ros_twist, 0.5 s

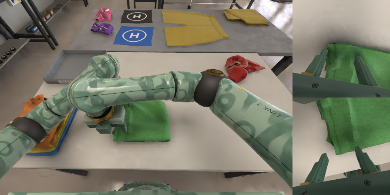R 333 111 82, 0 -8 -100, 0 -100 8, 58. L 468 110 42, 0 -9 -100, 1 -100 9, 58. Base. Head 0 54. Camera 159 0 516, 59 0 -81, 0 -100 0

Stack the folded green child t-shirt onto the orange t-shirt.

right_twist: {linear: {x: 0.000, y: 0.000, z: 0.000}, angular: {x: 0.00, y: 0.00, z: 0.00}}
right_gripper: {position: 0.058}
left_twist: {linear: {x: 0.001, y: 0.026, z: 0.000}, angular: {x: 0.00, y: 0.00, z: 0.00}}
left_gripper: {position: 0.058}
cmd_vel: {linear: {x: 0.000, y: 0.000}, angular: {z: 0.000}}
head: {pan: 0.00, tilt: 0.00}
